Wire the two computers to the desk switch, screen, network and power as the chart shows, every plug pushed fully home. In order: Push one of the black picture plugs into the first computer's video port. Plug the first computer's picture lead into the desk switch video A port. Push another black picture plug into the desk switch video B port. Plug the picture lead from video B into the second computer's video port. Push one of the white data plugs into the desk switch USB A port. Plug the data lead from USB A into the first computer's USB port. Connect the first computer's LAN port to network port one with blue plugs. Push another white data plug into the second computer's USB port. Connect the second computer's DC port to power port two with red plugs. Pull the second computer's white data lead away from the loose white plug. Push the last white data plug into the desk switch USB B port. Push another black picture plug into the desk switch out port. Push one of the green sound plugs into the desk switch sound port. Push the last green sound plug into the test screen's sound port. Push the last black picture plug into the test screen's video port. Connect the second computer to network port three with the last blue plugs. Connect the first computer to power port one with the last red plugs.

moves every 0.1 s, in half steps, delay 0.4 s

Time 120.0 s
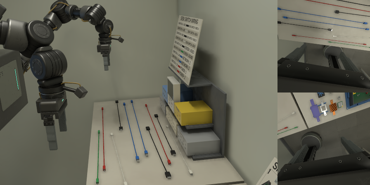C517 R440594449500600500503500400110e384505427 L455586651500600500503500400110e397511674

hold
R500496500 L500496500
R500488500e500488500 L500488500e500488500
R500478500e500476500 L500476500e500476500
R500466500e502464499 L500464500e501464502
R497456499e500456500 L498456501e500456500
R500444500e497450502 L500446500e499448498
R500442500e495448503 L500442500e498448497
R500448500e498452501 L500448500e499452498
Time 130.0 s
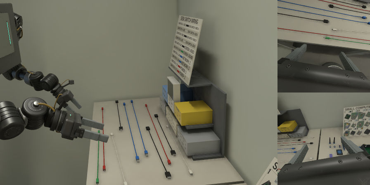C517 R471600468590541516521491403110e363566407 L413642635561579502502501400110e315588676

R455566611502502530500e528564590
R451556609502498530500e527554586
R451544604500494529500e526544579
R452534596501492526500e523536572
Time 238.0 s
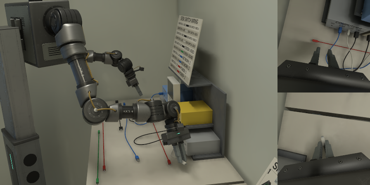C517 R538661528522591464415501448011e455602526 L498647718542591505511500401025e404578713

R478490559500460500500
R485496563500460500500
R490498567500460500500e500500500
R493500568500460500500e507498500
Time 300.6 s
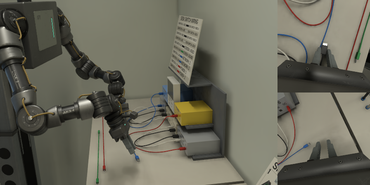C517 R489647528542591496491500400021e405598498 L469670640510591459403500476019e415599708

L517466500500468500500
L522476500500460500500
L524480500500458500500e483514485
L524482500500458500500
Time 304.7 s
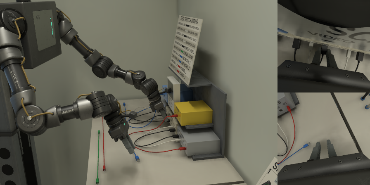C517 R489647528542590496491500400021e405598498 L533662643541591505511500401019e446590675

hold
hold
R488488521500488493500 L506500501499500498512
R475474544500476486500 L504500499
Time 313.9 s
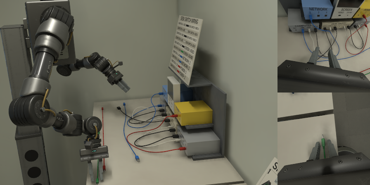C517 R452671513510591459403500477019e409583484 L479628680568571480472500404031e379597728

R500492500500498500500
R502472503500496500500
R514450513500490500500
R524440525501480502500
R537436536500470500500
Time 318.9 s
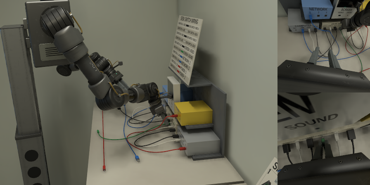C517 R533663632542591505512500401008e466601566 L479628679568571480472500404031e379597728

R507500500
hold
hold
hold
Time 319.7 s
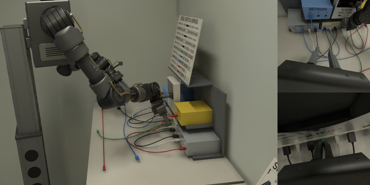C517 R534663632541591505512500401008e467601568 L480628679568571480472500404031e379597728

R502500499
R496498498
R479484498
R461468496
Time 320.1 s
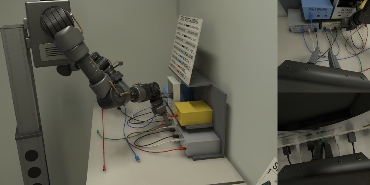C517 R534663632541591505512500401008e467601567 L480628679568571480472500404031e379597728

R442456494
R436448491500496500507
R431438492500486500500
R429428493500476500500
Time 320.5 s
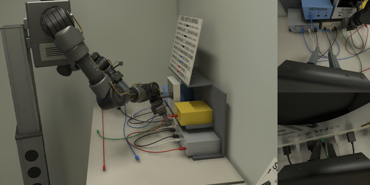C517 R533662632542591505512500401020e466601566 L480628680568571480472500404031e379597728

R427422492500466500500
R427420492498462501500
R424426492498458501500
R422440493498458501500
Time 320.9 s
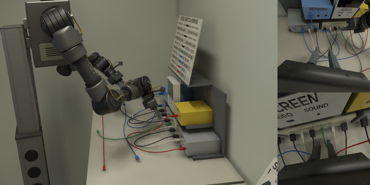C517 R521652630542590507516500401021e462605558 L480628679568571480472500404031e379597728

R417470489500458500500
R413500490500458500500
R404530488500458500500
R403544489500458500500
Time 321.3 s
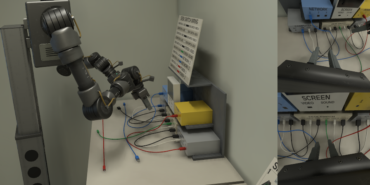C517 R507637629539591517539500408027e451609554 L480628679568571480472500404031e379597728

R403552489500458500500
R401554490500456500500
R403554489500458500500
R403554489500458500500
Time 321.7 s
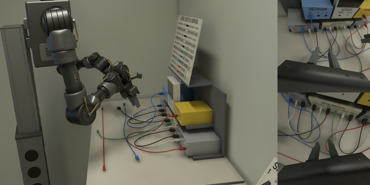C517 R490635627533591527564500423027e433613551 L480628680568571480472500404031e379597728

R402550488500458500500
R400542489500458500500
R406528490500462500500e464488459
R409516492498466501500
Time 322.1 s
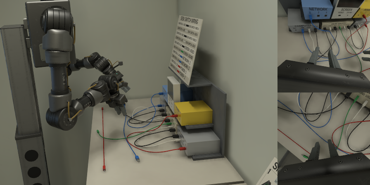C517 R470645625523590536583500445027e414613543 L480628680568571480472500404031e379597728

R419508492498470501500
R433502495500474500500
R459502497501484502500
R482500498
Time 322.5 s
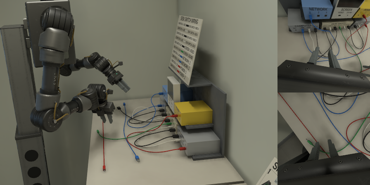C517 R451653622513590541595500470027e403610536 L480628679568571480472500404031e379597728

R496500501
hold
hold
hold
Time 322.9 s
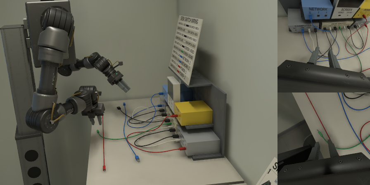C517 R438654621506591542599500487027e400608530 L480628679568571480472500404031e379597728

R501514519500490500500
R500526539500480500500
R500536553500474500500
R499542552500476500500
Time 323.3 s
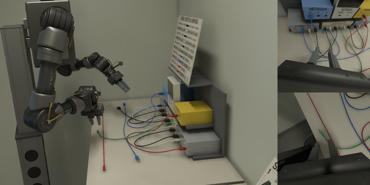C517 R438654621505591542599500487027e398608531 L480628680568571480472500404031e379597728

R499548534500484500500
R500550514
R500548500
R501538497
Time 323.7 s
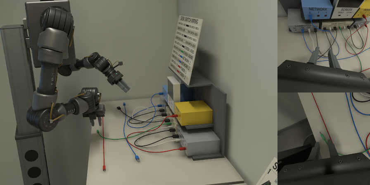C517 R438659627501591542600500498027e400610539 L479628679568571480472500404031e379597728

R499522498
hold
R500504500
R500504500500500500472
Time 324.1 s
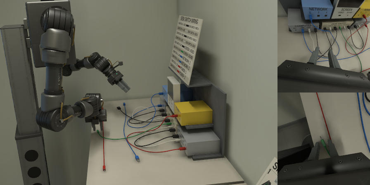C517 R438668631497591542600500505027e408612539 L480628679568571480472500404031e379597728

hold
hold
hold
R500500500
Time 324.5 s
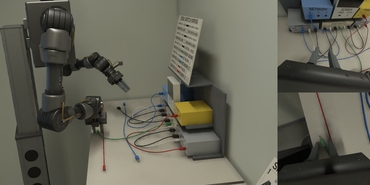C517 R438671631498591542600500505027e410612538 L480628680568571480472500404031e379597728

R503482501
R507462500499506498500
R522442500500516500500
R535436498500526500500
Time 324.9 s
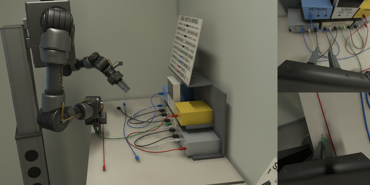C517 R438671631498590543600500505008e409612538 L480628679568571480472500404031e379597728

R549434498500536500500
R557436497498540501500
R561436497500542500500
R561438497500540500500
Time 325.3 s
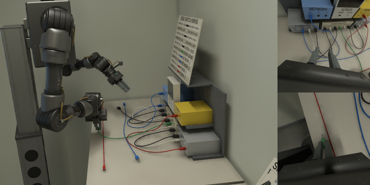C517 R439664631500591542600500501008e407611539 L480628680568571480472500404031e379597728

R565444496499540498500
R571448497500542500500
R575458497500542500500
R578466497500540500500
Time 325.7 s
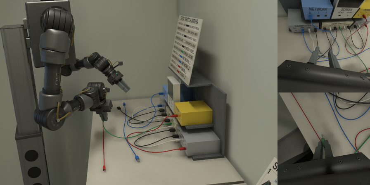C517 R450651631510591541597501475008e405612544 L480628680568571480472500404031e379597728

R581470498500540500500
R584472495499542498500
R581474495500542500500
R586474494499542498500
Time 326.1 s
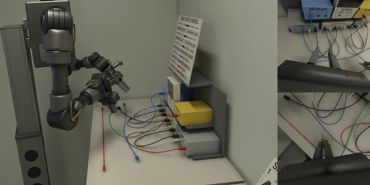C517 R463641630521591536586500449008e419613544 L480628679568571480472500404031e379597728

R581476495500540500500
R584478495500540500500
R584482495500540500500
R585488497500542500500
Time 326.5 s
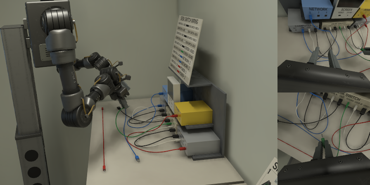C517 R479636630531591529568500427008e434613547 L480628680568571480472500404031e379597728

R587494496499542498500
R589500495500540500500
R589508495502536499500
R584516498502530499500
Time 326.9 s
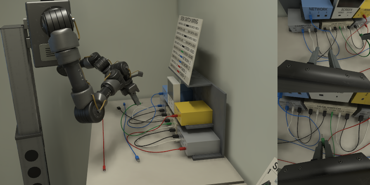C517 R496632629537591519546500411008e446611553 L480628680568571480472500404031e379597728

R573526503499518498500
R559532505
R549528505
R541518503502500499500
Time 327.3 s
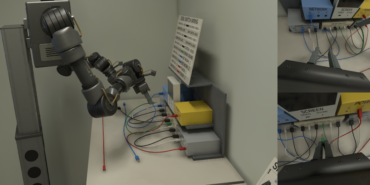C517 R513632628541591508520500402008e459606557 L480628679568571480472500404031e379597728

R524508503
hold
hold
hold
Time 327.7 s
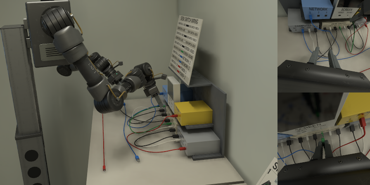C517 R526637629542591504512499401008e465603561 L480628680568571480472500404031e379597728

R500500500
R506500501
R511500502
R517500503
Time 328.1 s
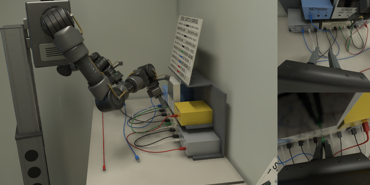C517 R529638629542590505511500401008e466602562 L480628679568571480472500404031e379597728

R519500504
R526500502
R531502503
R531502503
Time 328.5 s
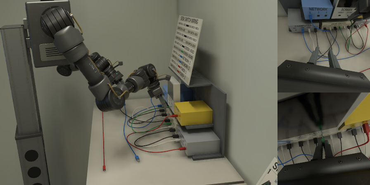C517 R531638630542591505511500401008e466602563 L480628679568571480472500404031e379597728

R528502502
hold
R516502501
R510502500
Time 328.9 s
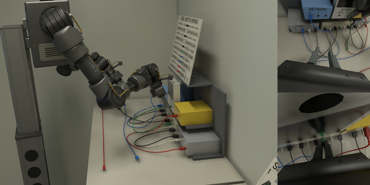C517 R534638630541591505511500401008e467601565 L479628679568571480472500404031e379597728

R508502502
hold
hold
R506502501502500499512 L490502528501490502506
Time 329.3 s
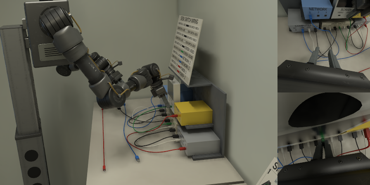C517 R534638630541591504512500401008e467601566 L479628679568571480472500404031e379597728

R503502501 L480504555501478504500
L473506567502468506500
L474502561502464506500
L476500553500460507500
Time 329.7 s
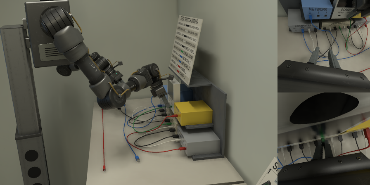C517 R534638630542591505511500401008e468601565 L479628680568571480472500404031e379597728

R495496496 L478498549500458507500
R481486496 L482500544500458507500
R466476497 L481502542500458507500
R453466496 L482502541499460506500
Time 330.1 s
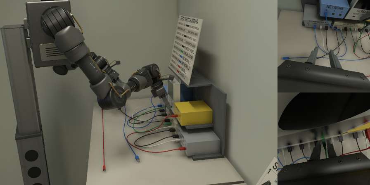C517 R535638630542591505511500401020e467601565 L474629692568573495493500400037e372596730

R448460492500498500500 L483504536499460506500e506494508
R440460483500492500500 L487508531497458507500e533470548
R435470472498484501500 L489514527498458508500e544468550
R437482458498474501500 L493520522497458507500e543486524
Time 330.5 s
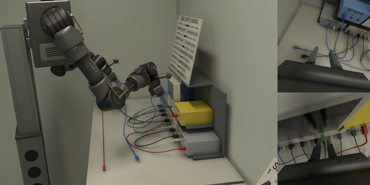C517 R530635630542591505512500401020e466602563 L470629701563577513521500402037e369597728

R444494446498468501500 L492524513497460507500e534508493
R448500441500464500500 L494522509496460505500e532516480
R449500440500464500500 L496524505496460505500
R451502444500464500500 L497526507496460505500
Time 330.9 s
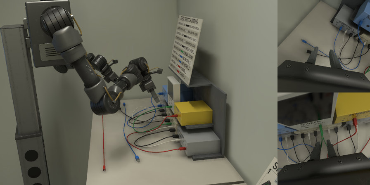C517 R518628626542591508519500402020e461605559 L468631707553580529548500412037e374593733

R456502450500468500500 L497528507495460506500
R471502469497480499500 L496528508495460506500
L496526508493460505500
L497526507495460503500
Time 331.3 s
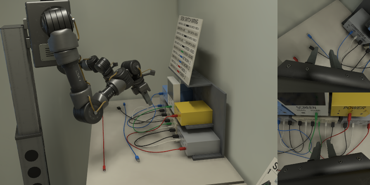C517 R508628614538591518542501409020e443611553 L467636708541582540570500429037e380595731

L499526506495462503500
R502500499 L497526507495462503500
L496524508494464502500
L497522507494464502500
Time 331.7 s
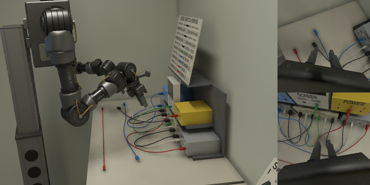C517 R503628609536591522553500415020e428613555 L466641710526585545587500450037e384600725

L497520507494466502500
L498520504496468501500
L498522504496468501500
L498520504496470501500
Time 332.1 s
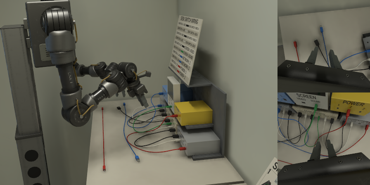C517 R503628609536591522552500415020e429613555 L465646712513587547597500474037e388602719

L499518506494472499500
L499518506494474499500
L498516504496474501500
L497512502497484499500
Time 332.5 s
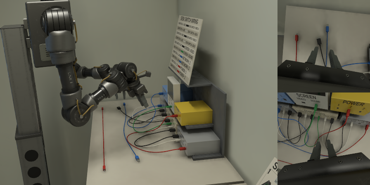C517 R503628609536591522552500415020e429613555 L465650712501589545600500496037e391604715

hold
hold
L500498500500500500500
hold
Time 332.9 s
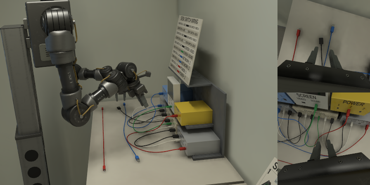C517 R503628609536591522552500415020e429613555 L465654713493591542599501514037e393606711

L496506508500494500495
L487520523500484500500
L479532536500474500500
L476542543500472500500
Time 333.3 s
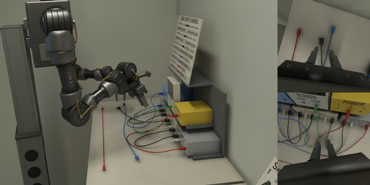C517 R503628609536591522552500415020e429613555 L464654714494591541599500515037e393606711

L479546534500478500500
L488550518502488499500
L496548505
L500542500
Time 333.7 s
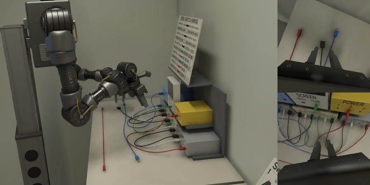C517 R503628609536591522552500415020e429613555 L462658718488591540596500527037e392606711

L502528499500500500500
hold
hold
hold
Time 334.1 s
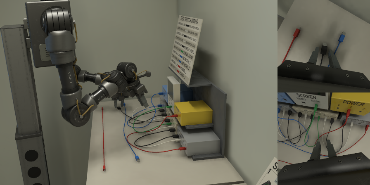C517 R503628609536591522552500415020e429613555 L460668722485591540594500535032e391606710

L500502500500500500468
hold
hold
hold
hold
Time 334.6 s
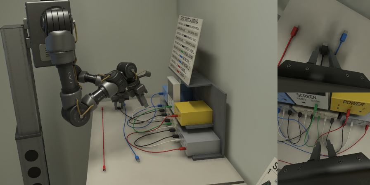C517 R503628609536591522552500415020e429613555 L460670722485591540594500535032e392606710

hold
L501490497
L497472492500504500500
L494460477500510500500
L487464453500520500500
L485474433500528500500
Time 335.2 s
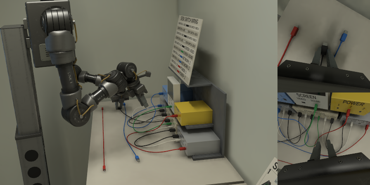C517 R503628609536591522552500415020e429613555 L460670722485590540594500535019e392606710

L482480420500534500500
L481484416499536503500
L479486410498538501500
L482484403498540501500
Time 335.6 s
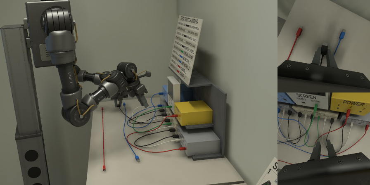C517 R503628609536591522552500415020e429613555 L459665717488591541596500528019e390606711

L483480405500540500500e505502494
L496476413500542500500e515504487
L515470427500542500500e523504484
L542460442498542501500e535504481
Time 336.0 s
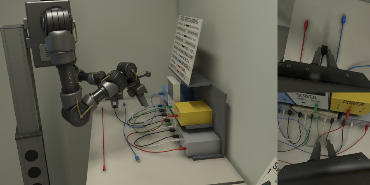C517 R503628609536591522552500415020e429613555 L455661701498590543600500504019e387606713

L564452459498542501500e541504474
L579448470500542500500e543504471
L582446475500542500500e543504468
L584446474500542500500
